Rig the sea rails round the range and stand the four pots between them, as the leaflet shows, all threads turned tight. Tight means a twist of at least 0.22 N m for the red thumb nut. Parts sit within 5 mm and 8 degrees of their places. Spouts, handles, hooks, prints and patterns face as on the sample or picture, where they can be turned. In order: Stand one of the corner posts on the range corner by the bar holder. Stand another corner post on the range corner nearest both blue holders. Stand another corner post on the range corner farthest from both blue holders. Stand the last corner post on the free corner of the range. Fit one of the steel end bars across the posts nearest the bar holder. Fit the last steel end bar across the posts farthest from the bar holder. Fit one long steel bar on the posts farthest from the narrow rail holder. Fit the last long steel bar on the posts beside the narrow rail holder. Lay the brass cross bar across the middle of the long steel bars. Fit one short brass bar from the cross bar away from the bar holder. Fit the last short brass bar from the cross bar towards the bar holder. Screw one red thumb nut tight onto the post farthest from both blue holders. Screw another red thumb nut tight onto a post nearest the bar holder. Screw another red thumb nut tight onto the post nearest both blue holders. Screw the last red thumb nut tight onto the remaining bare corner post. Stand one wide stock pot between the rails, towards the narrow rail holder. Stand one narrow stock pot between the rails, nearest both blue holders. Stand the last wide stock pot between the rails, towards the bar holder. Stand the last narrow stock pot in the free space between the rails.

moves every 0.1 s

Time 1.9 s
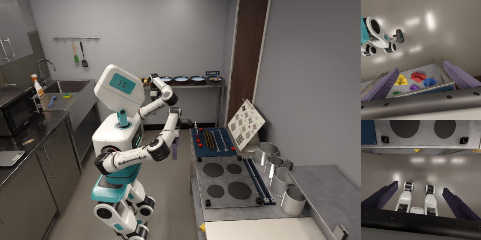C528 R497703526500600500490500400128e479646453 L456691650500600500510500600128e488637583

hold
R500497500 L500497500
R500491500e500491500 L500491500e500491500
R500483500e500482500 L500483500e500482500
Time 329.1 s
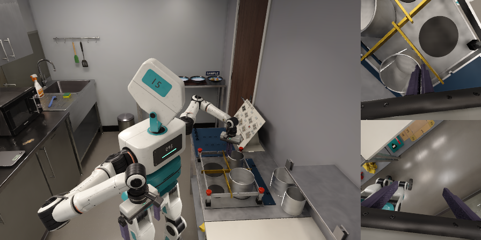C528 R469685381500600500434500425128e402650373 L587736556500600499412500547004e534656608

hold
L500500500500500500522
hold
hold
hold
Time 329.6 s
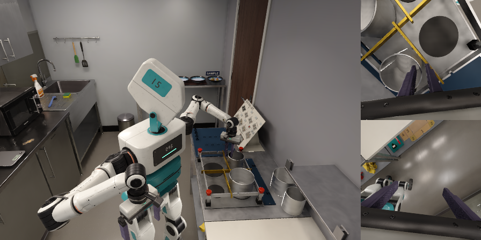C528 R469685381500600500434500425128e401650373 L587736556500600500412500547026e534656608

L500499500
L500492500
L500485500500499499500
L500482500500495500500
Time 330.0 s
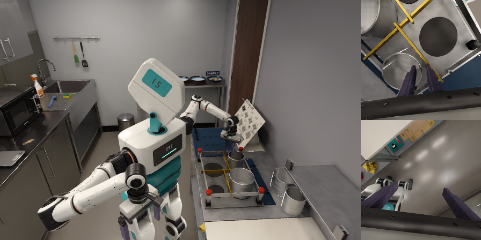C528 R469685381500600500434500425128e401651373 L587733556501600499411501546026e533655609

L500482500500490500500
L501483499500485500500
L502484498500482500500
L505486497500481500500e508503497
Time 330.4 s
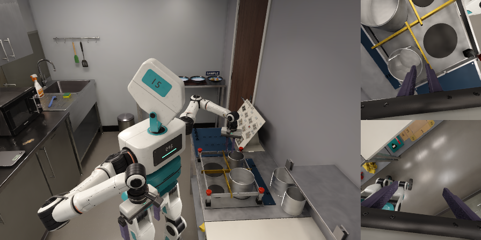C528 R469685381500600500433500425128e401651373 L588725556501600499404501527026e533655609

L508488496500482501500e511505497
L511491493500482501500
L513495492500481500500
L515498490500481500500
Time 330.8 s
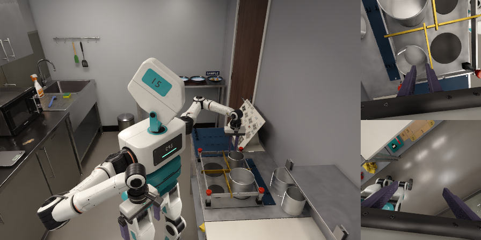C528 R469685381500600500434500425128e401650373 L592721553500600500400500498026e539656607

L517499489500482500500
L518500489500482500500
L518500489500481499500
L517500489500481499500
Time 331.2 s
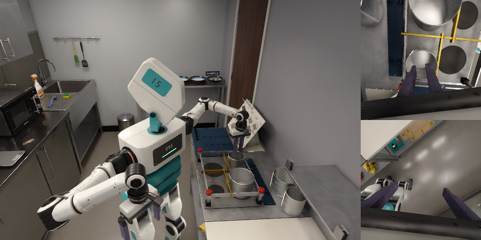C528 R469685381500600500434500425128e401650373 L600721548500600500405500469026e548657603

L517500489500482500500
L518500489500482500500
L518500489500482500500
L518500489500481499500
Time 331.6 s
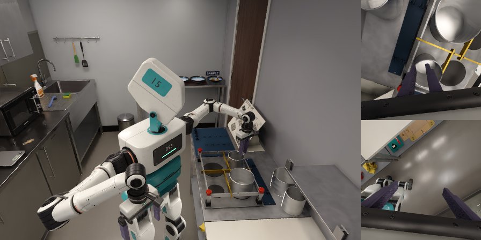C528 R469685381500600500434500425128e401650373 L608721543500600500418500443026e556658598

L518500489500481499500
L518500489500482500500
L518500489500482500500
L518500489500482500500
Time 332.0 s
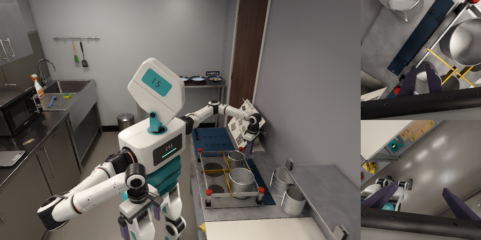C528 R469685381500600500434500425128e401650373 L616721539500600500437500422026e564659592

L517500489500482499500
L517500489500481499500
L518500489500481500500
L518500489500482500500
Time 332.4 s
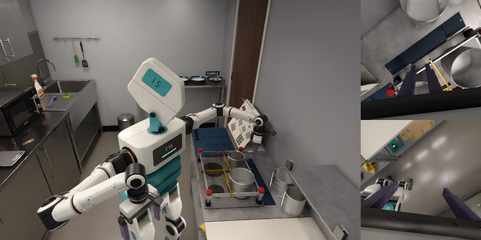C528 R469685381500600500434500425128e401650373 L624721534500600500463500407026e570661585

L518500488500482499500
L518500488500481499500
L518500489500481499500
L518500489500482500500
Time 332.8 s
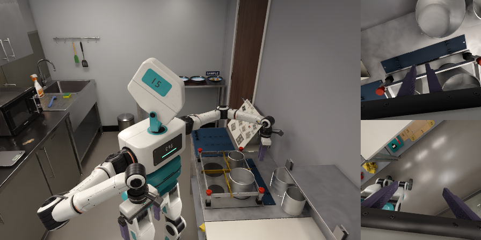C528 R469685381500600500434500425128e401650373 L632721529500600500491500400026e576662578

L517500489500482500500e510499482
L517500489500482499500e511496483
L518499489500482499500e510499481
L518500489500481499500
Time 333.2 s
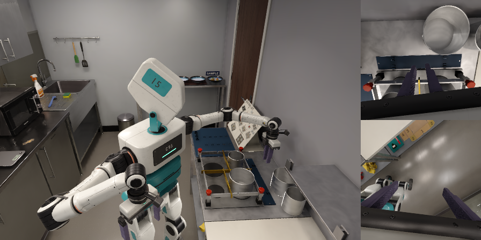C528 R469685381500600500434500425128e401650373 L640720524500600500519500402026e581662569

L518501489500481500500
L517501490500482500500
L515502490500482499500
L513506492500482499500
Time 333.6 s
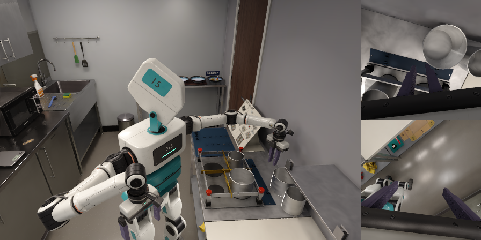C528 R469685381500600500434500425128e401650373 L647721519500600500547500412026e585662560

L511509494500482499500
L508511496500482499500
L505512497500484500500
L502510498500489500500
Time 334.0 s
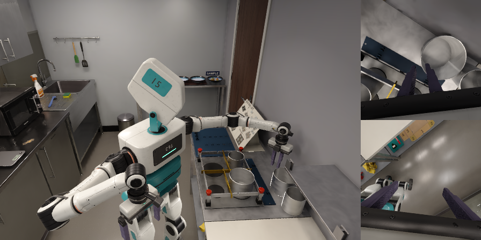C528 R469685381500600500434500425128e401650373 L651726517500600500569500427026e586664555

L501507499500493499500
hold
L500501501500499500500
L500500500
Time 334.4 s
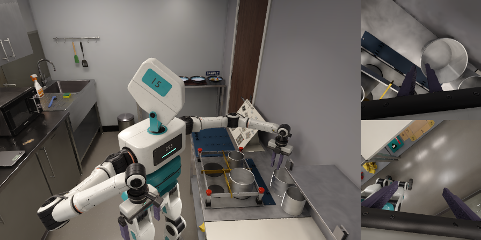C528 R469685381500600500434500425128e401650373 L651728517501600500574499432026e586665555

hold
L500501500
L500507500
L500514500500500501500
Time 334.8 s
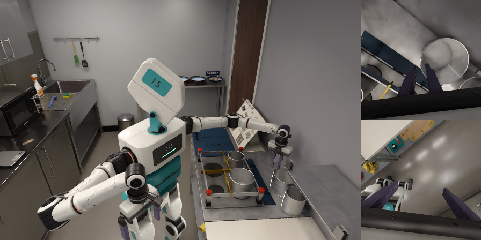C528 R469685381500600500434500425128e401650373 L651730517500600500573500432026e586665555

L500519499
L500521500
L500519500
L500515500
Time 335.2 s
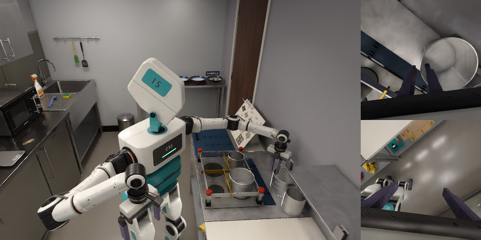C528 R469685381500600500434500425128e401650373 L651738517500600500573500432026e586668554

L500508499
hold
hold
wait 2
L500500501500500500474
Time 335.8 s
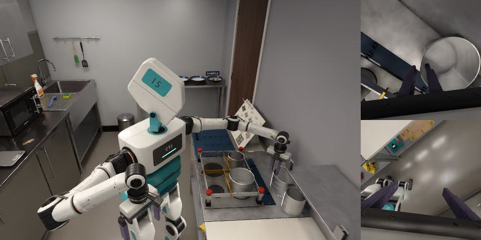C528 R469685381500600500434500425128e401650373 L651740517500600500573500432026e586669554

hold
L500500500
hold
hold
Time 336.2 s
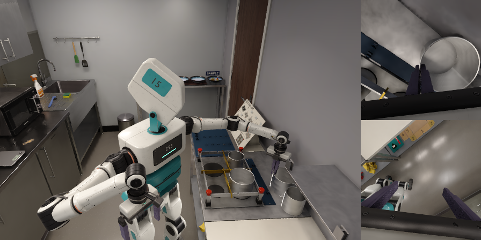C528 R469685381500600500434500425128e401650373 L651740517500600500573500432003e586669554

hold
L500499500
L497493500
L494484500
L493474498
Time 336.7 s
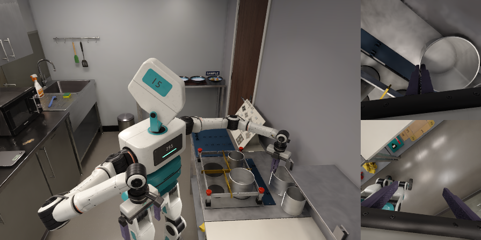C528 R469685381500600500434500425128e401650373 L649736517499600501573502432003e586668555

L491467498
L491466499
L490468499
L490470499
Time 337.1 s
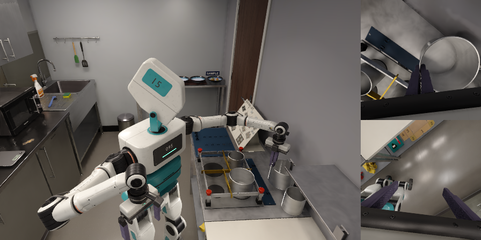C528 R469685381500600500434500425128e401650373 L645722517499600501573501432003e585664559

L490469499498502499500
L488464499498508499500
L486461500499514499500
L481464504499517499500
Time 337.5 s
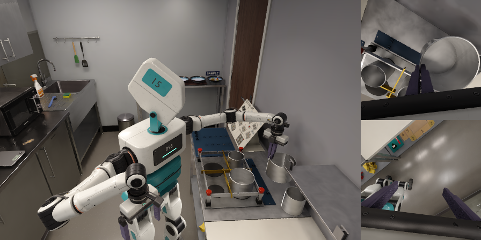C528 R469685381500600500434500425128e401650373 L639707517499600500562501422003e584660562

L475471510499517499500
L469483519499517499500
L464493525499518500500
L461498528499518500500
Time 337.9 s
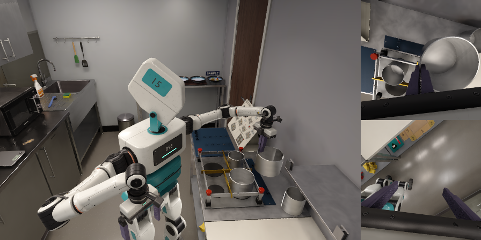C528 R469685381500600500434500425128e401650373 L625701526500600501538501408003e578659575

L460499528499518500500
L460499528499518500500
L460499528499517501500
L460499528499517501500
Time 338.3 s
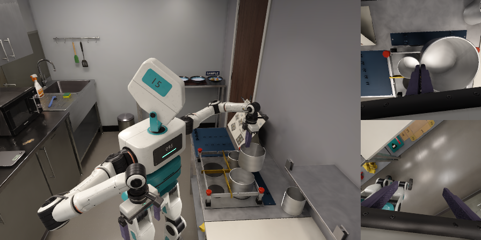C528 R469685381500600500434500425128e401650373 L607701538500600501511501401003e564659591

L461499527499518500500e464502530
L461499527499518500500e460504529
L460499527498518501500e454498527
L460499528498517501500e448489525
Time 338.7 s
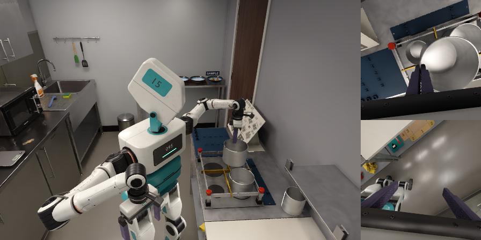C528 R469685381500600500434500425128e401650373 L589702550500600500483500401003e546659604

L460499528499517501500e445484521
L461499527499517501500e439479517
L464501525499517500500e439478510
L472507520500513500500e452488505
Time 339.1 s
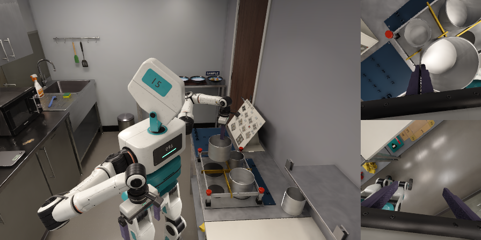C528 R469685381500600500434500425128e401650373 L575702561501600500460501408003e520650611

L481514513499508501500e469501502
L491517506
L497514502499501501500
L499507500
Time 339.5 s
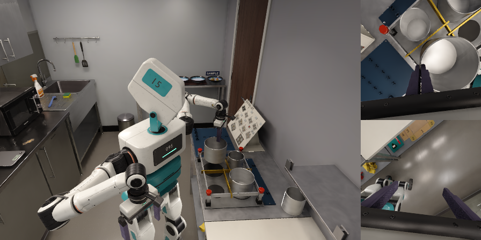C528 R469685381500600500433500425128e401650373 L569710565501600501453501412003e511650611

hold
hold
L499498500498500501500
hold
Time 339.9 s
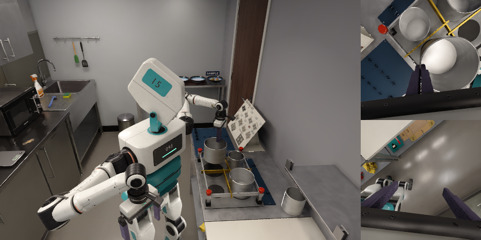C528 R469685381500600500434500425128e401650373 L569710565500600501453501412003e511650611

hold
L499504499498500501500
L499511498
L499518499
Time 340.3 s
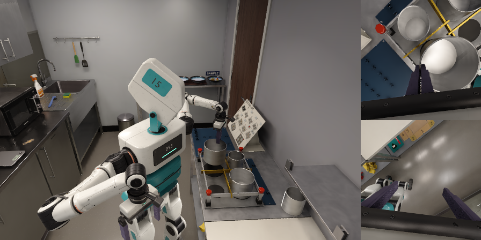C528 R469685381500600500434500425128e401650373 L569714565500600500453500412003e510651611

L499522499
L499525499498499501500
L499527499e501504500
L500527500e503504500
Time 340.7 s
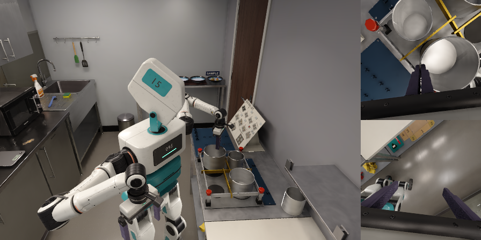C528 R469685381500600500434500425128e401650373 L569727564500600499454499411003e510651611

L500524499e504504500
L499518499e503504500
L499511499
L499507500
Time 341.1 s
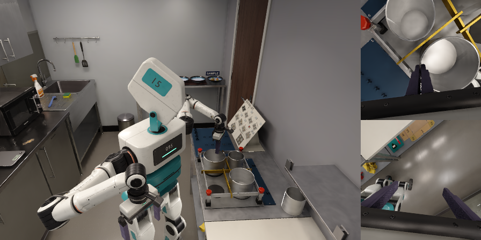C528 R469685381500600500434500425128e401650373 L569735564500600499454499411003e512653611

L499505500
L500502499
hold
hold
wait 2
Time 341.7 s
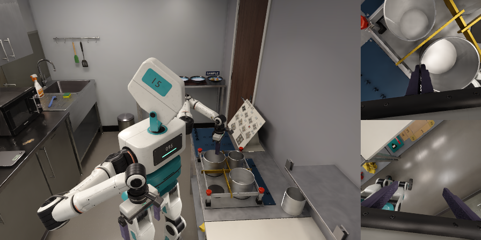C528 R469685381500600500433500425128e401650373 L569736564500600499454499411003e512653611

L499500500500500500523
hold
hold
hold
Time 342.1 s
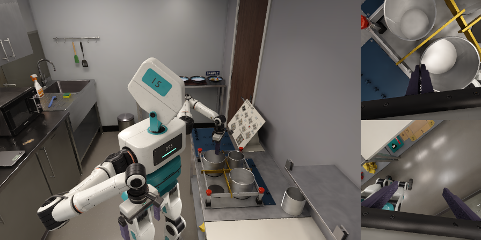C528 R469685381500600500434500425128e401650373 L569736565500600500454500411007e512652611

hold
hold
L501499500
L500492500
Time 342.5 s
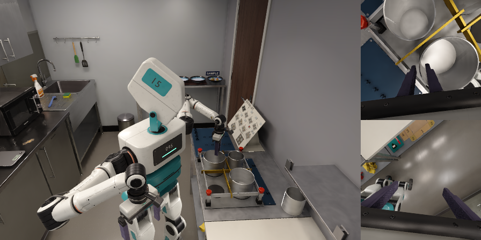C528 R469685381500600500434500425128e401650373 L569736564500600499454499411026e512652611

L500483500
L501474499500500499500
L505469496499500498500e497502500
L517474485498500497500e514506501
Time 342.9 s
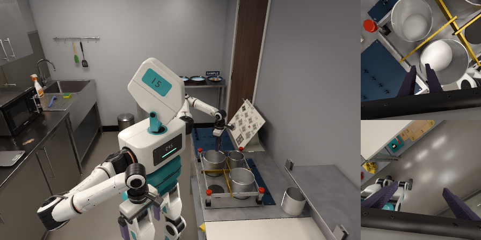C528 R469686381500600500434500425128e401650373 L570725564501600499454499411026e510652611

L530483474497500496500
L538492467498500496500
L541497464498500496500
L542500463498500495500e551507488
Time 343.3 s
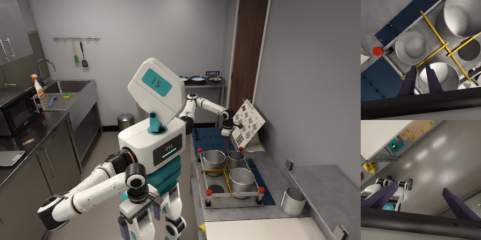C528 R469685381500600500434500425128e401650373 L585720550507600495454499411026e530653609

L542500464498500495500
L542500464497500495500
L542500464497500495500
L541499464498500495500
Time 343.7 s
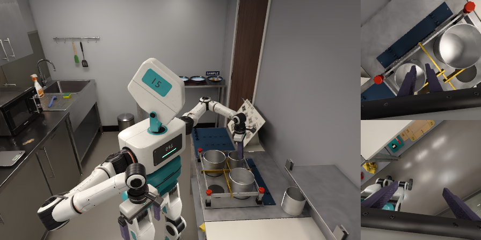C528 R469685381500600500434500425128e401650373 L604720534514599492454499411026e551656601

L541499464498500495500
L542500464497500495500
L543500464497500495500
L542499465498500495500
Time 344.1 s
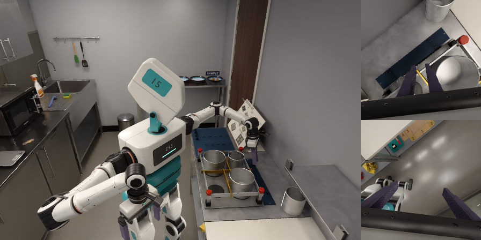C528 R469685381500600500434500425128e401650373 L623720518520597488454498411026e568660588

L542499465498500495500
L542499465498500495500e525505466
L543499465498500494500e522502465
L543499464498500494500
